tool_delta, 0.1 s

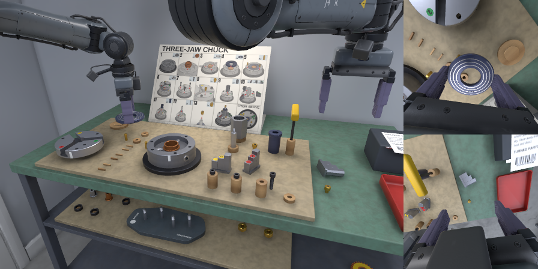R 310 196 528, 0 100 0, 94 0 -34, 94. L -237 294 780, 0 100 0, -20 0 98, 87. Base. Camera 382, -1 43 90, 100 2 0

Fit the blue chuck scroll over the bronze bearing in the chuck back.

R500500500 L473456494500500500490 B500500500
